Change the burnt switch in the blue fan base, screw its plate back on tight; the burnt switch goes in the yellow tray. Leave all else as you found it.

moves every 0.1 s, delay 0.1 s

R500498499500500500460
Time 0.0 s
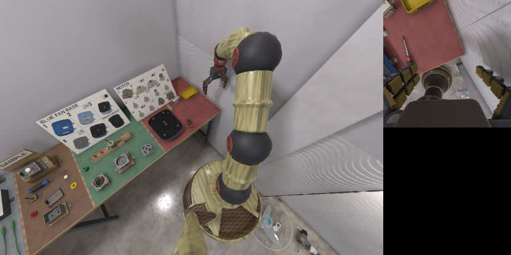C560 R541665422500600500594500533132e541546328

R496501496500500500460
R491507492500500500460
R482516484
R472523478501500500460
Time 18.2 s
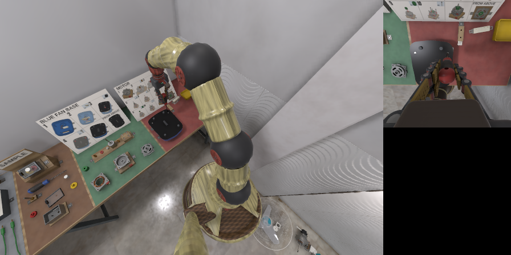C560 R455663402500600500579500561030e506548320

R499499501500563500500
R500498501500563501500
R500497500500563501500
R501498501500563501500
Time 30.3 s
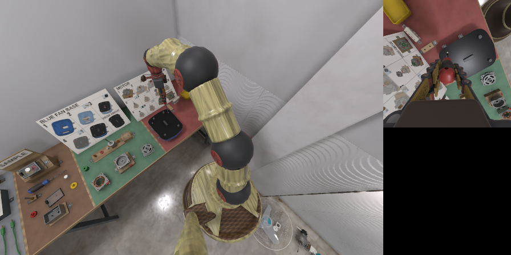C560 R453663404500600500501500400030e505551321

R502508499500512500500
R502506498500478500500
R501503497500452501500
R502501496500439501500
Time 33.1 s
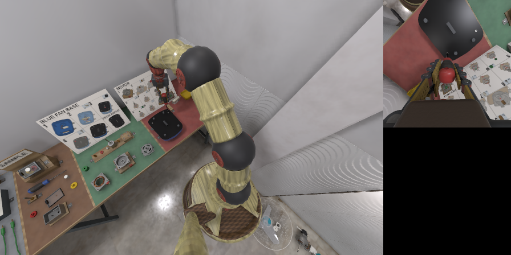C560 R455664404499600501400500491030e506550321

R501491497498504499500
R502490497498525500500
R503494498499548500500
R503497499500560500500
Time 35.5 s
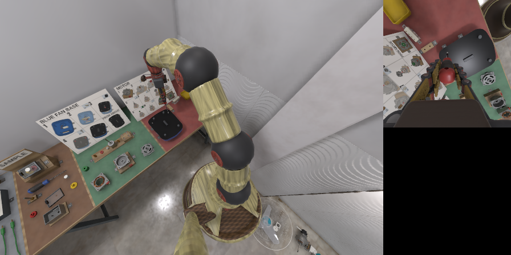C560 R453662403500600500501500400030e505551321

R502507500500512500500
R501506498501478500500
R502505497501452500500
R502504497501439500500
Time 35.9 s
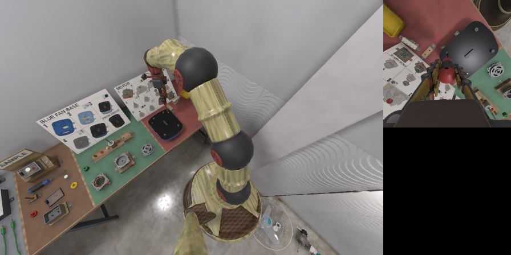C560 R453663404500600500508500400030e505551322

R503503498500436500500
R503503498500435500500
R503503498501435501500
R504503497501436501500
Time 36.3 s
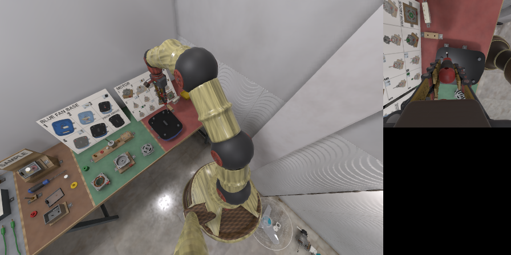C560 R453663403501600499583499444030e505551322

R505502496501436501500
R505500497501436500500
R504500498500436500500
R503500499500436499500
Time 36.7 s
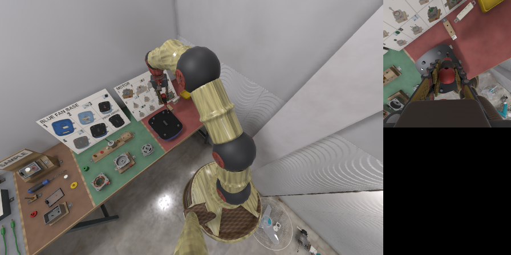C560 R455664402500600501595500530030e506550320

R503500499500436500500
R503500499500436500500
R503500500500436500500
R502500500499436500500
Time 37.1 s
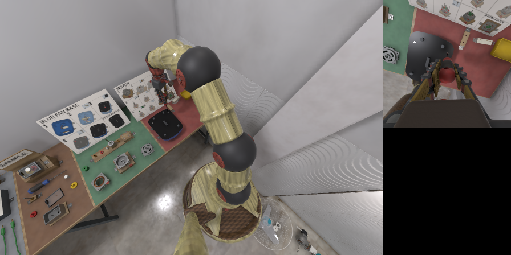C560 R455664402501600501525499597030e506550320

R502500500499436500500
R502500500499436500500
R502500500499436500500
R501500500499436500500
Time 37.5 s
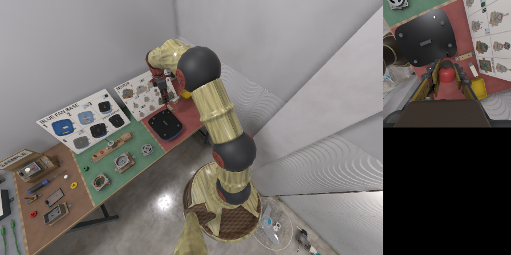C560 R456664403501600501440499580030e506550320

R501500500499436500500
R500500499499436500500
R500500499499440500500
R501500498499461500500
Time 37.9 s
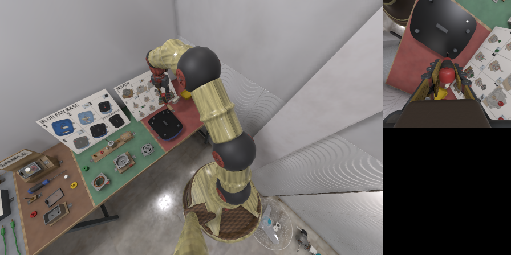C560 R455664404500600502400500505030e506550320

R502500498498484500500
hold
hold
R502495497
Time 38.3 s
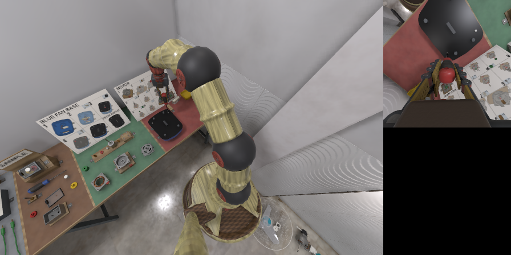C560 R455664404500600501400500491030e506550321

R502491497499504500500
R502491497499524500500
R502494498499547500500
R502498498499560500500
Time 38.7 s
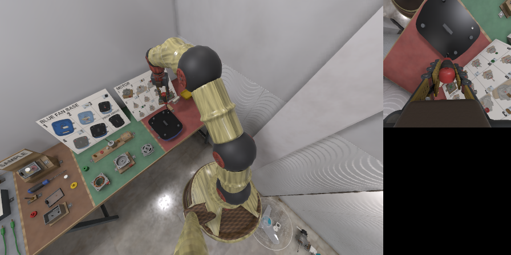C560 R456662403500600500403500524030e507550320

R501498498499563500500
R501498498500563500500
R501498497500563500500
R500498497500563500500
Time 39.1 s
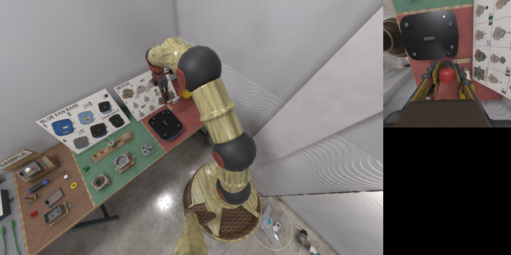C560 R456662403500600500448500585030e507550320

R500498497500563500500
R499498498500563500500
R499499498500564501500
R499498499500564501500
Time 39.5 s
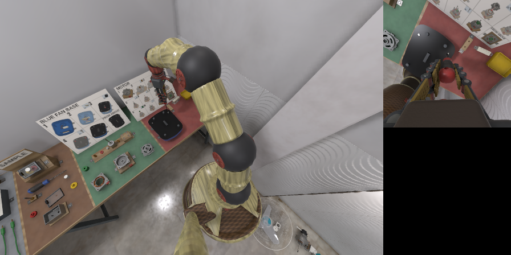C560 R455662402501600500534500594030e506550320

R499498499500563501500
R499498499499563500500
R499498499499563500500
R499498500500563500500
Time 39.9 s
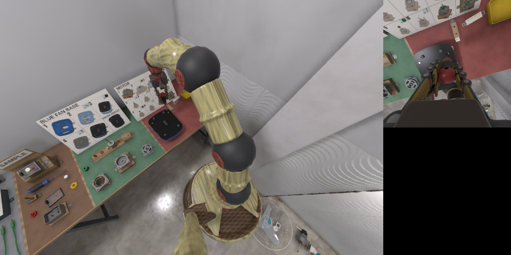C560 R454662402500600499598500521030e506550320

R499498501500563500500
R500498501500563501500
R501498501500563501500
R501497501501563500500
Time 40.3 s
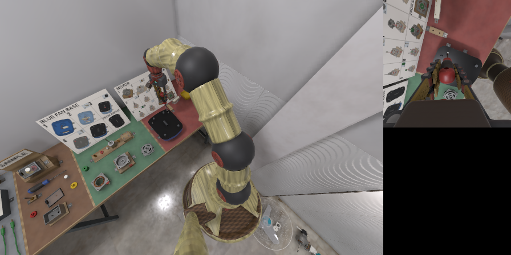C560 R453662403500600500584500446030e506551320

R501498501500564500500
R501498501500564500500
R502498502500559501500
R502498501500538500500
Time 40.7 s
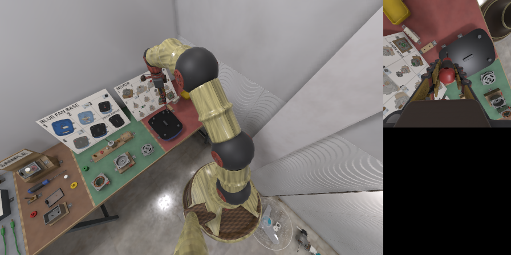C560 R453662403500600500510500400030e505551321

R502498499500515500500
R502498499
hold
hold
R502499499500501500500
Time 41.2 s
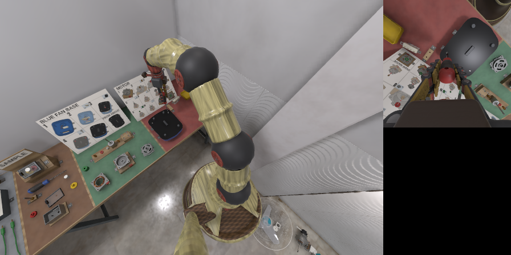C560 R453662404500600500487500401030e505551321

R502500499
R502504499
R502506499500496500500
R502505499500476500500
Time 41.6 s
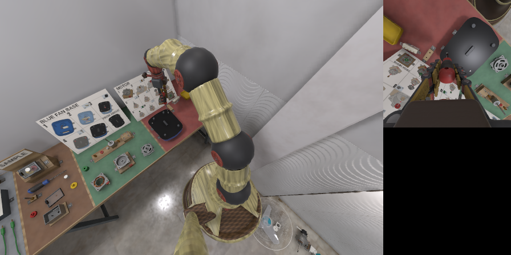C560 R454663404500600500486500401030e505551321

R502502497500454500500
R502501497500442500500
R502500497500440500500
R503500497500440500500
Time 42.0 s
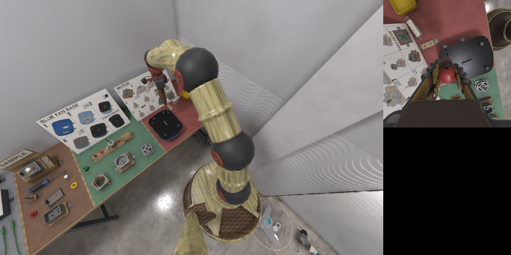C560 R453664403500600500557500418030e505551321

R503500497500439500500
R504500497500439500500
R504500497500439500500
R504500497500440500500
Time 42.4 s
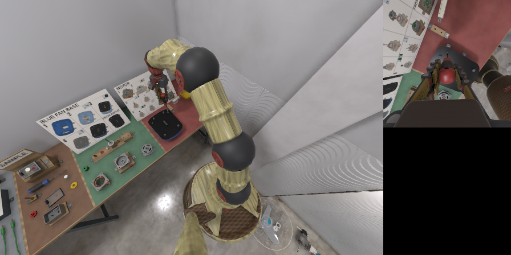C560 R454664403500600500598500478030e506551321

R503500498500440500500
R503500498500439500500
R503500499500439500500
R503500499500439500500
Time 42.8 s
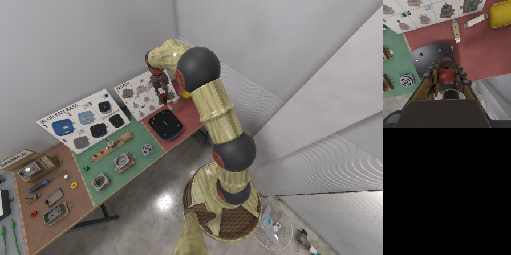C560 R455664402500600501574499567030e506550320

R503500500500439500500
R503500500500439500500
R503500500499440500500
R502500500499440500500
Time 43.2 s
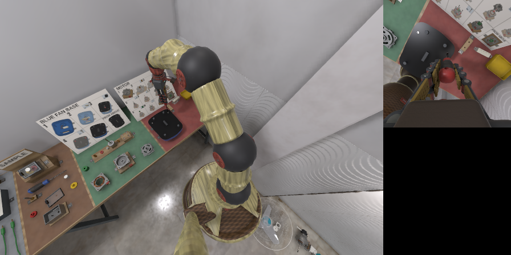C560 R456664403500600501498499600030e506550320

R502500500499439500500
R502500500500439500500
R501500500499443500500
R501500499499463500500
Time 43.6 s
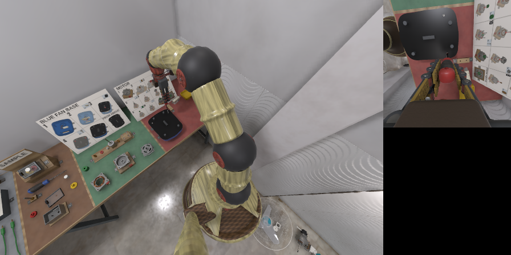C560 R456664404500600501424499565030e506550321

R501500498499485500500
hold
hold
R502496498
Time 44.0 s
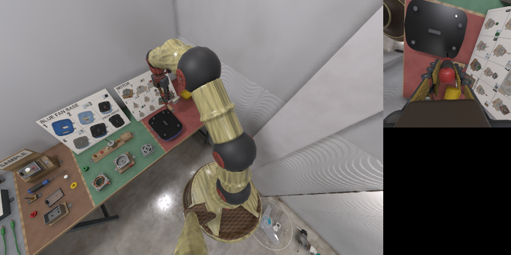C560 R456664404500600501416499554030e506550320

R502492498
R502487498
R502486498499504500500
R501488498500523500500
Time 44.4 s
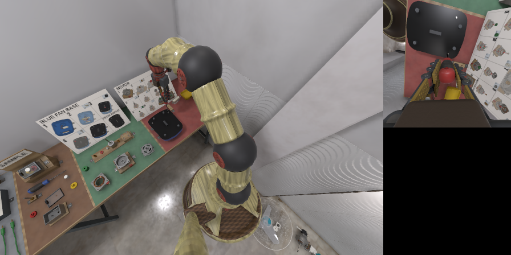C560 R456660403500600500417500556030e507549320

R500492495500543500500
R497494492500554500500
R494495490500557500500
R491494488500558500500
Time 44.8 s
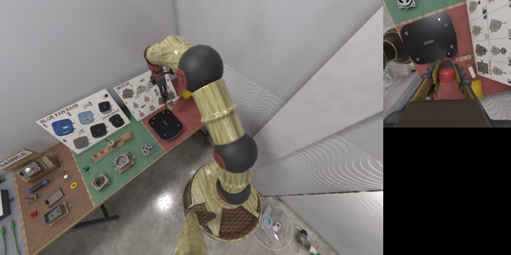C560 R455658401500600500462500592030e507548318

R489494487499557501500
R486495485499557501500
R484496484500557501500
R482496483500558500500
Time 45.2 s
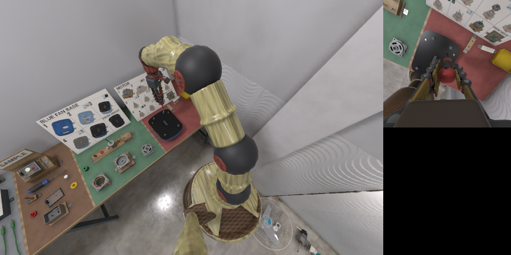C560 R449657396500600500541500591030e506547316

R481497482500558500500
R480498483499557501500
R480498483499557501500
R480498484499558501500
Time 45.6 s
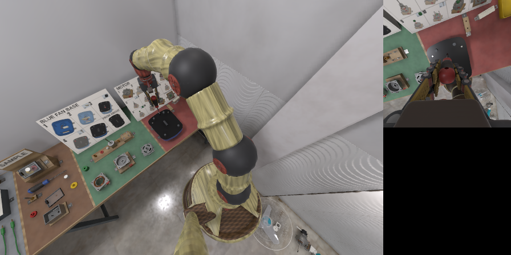C560 R440657388500600500597500523030e502547312

R480498484500558500500
R481498486500557500500
R483497487500557501500
R485498489500558501500
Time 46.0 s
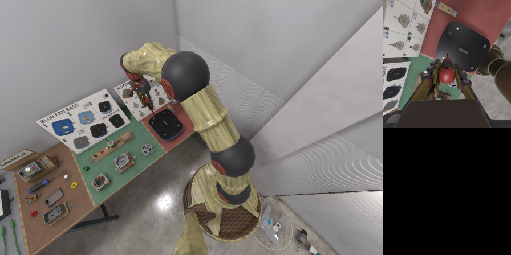C560 R433657384501600500588499453030e499547311

R488498491500558501500
R490498493499558500500
R493498495500557501500
R496498497500557500500
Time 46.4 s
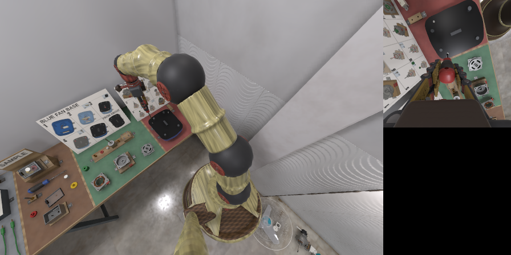C560 R427657380500600499526499403030e497548310

R499498499500554501500
R501503499500535500500
R502508500500514500500
R502507499
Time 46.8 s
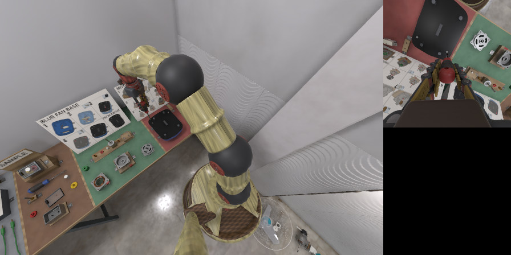C560 R426658380500600500466500406030e496549310

hold
R501498499
hold
R501499499
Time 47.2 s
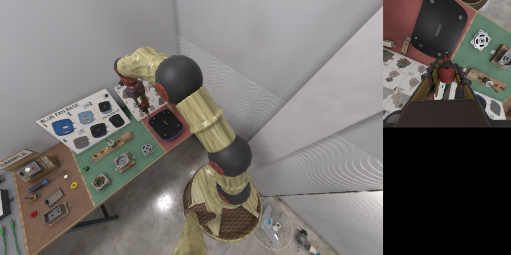C560 R426660380500600500465500406030e495549310

R502504500
R502510500500501500500
R502510500
R502507500
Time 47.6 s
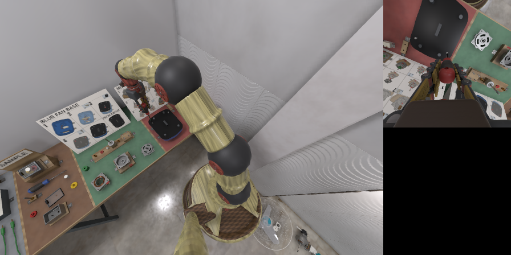C560 R426663380500600500465500406030e494551311

R502506499
R502507499501496500500
R501504498501475500500
R501502497500452500500
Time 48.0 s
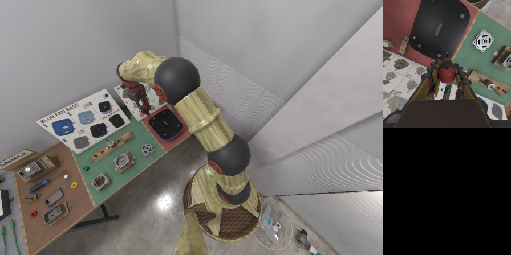C560 R426665380500600500477500403030e494551312

R501502497500439500500
R502501497500437500500
R503501497500436500500
R504501497500436500500
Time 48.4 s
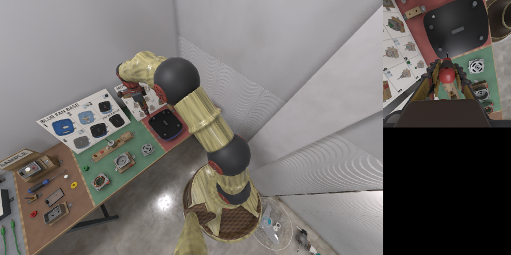C560 R426665379500600500560500420030e494551312

R504501497500436500500
R504500497501437500500
R504500497501437500500
R503500498500436499500
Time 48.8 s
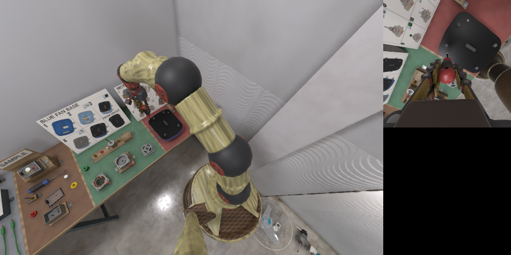C560 R427665379500600500600500496030e495550311

R503500499500436499500
R503500499500436499500
R504500499500437500500
R504500500500437500500
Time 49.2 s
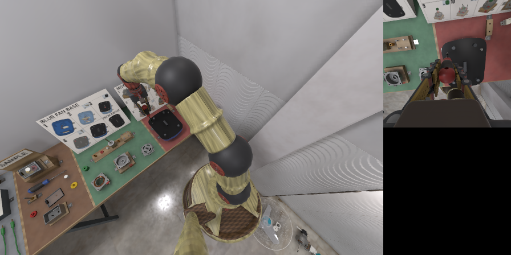C560 R428665379500600500573500568030e495550311

R503500500500437500500
R502500500500436500500
R502500500500436500500
R502500500500436500500
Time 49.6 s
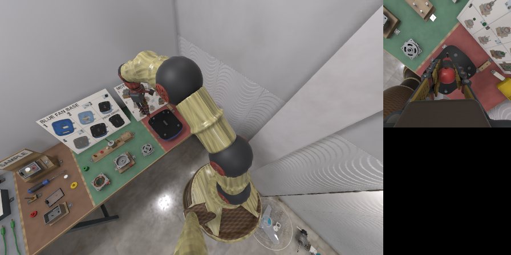C560 R428665379500600500482500598030e495550311

R501500500500437500500
R501500500500437500500
R500500500499436500500
R500500500499436500500
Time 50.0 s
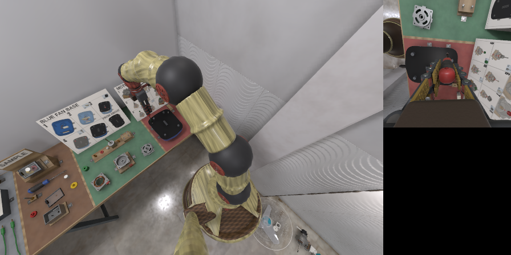C560 R428665380500600501412500547030e495550311

R500500499500436500500
R500500498500441500500
R501500498499461500500
R501500499499484500500
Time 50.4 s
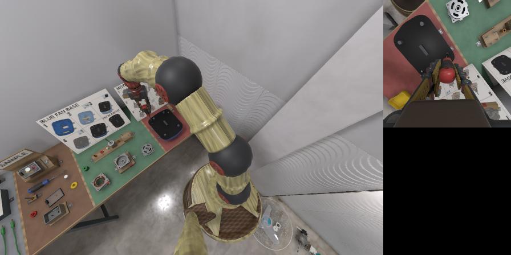C560 R427665380500600501404500473030e495550311

hold
hold
R502495498
R502491498499504500500
R503490498499525500500
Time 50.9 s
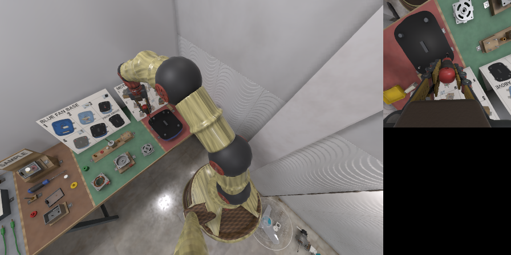C560 R428665380500600501404500471030e495550311

R503493499499548500500
R503497499500560500500
R502498499500562500500
R502498498500563500500
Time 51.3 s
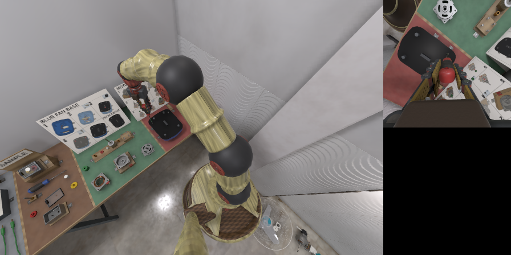C560 R428663380500600500407500536030e496550311

R502498497500563500500
R502498497500563500500
R502498497500563500500
R501498497500563500500
